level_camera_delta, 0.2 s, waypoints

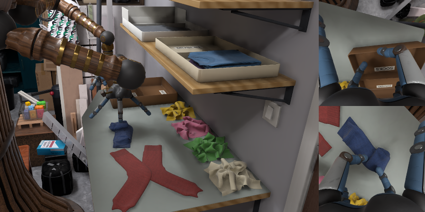R -179 676 1353, 3 99 -17, -15 17 97, 42, tips 0 -31 179, 144 0 160, 0 31 179, -146 0 157. L -288 629 1713, 0 100 0, -82 0 57, 50, tips 0 35 179, 146 0 158, 0 -35 179, -146 0 157. Camera 1552, 1 41 91, 100 -3 0

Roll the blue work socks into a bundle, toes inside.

R500500508487498498499t500501500i503500497m500500500r499500499 L500500500500500500501t500500500i500500501m500500500r500500500
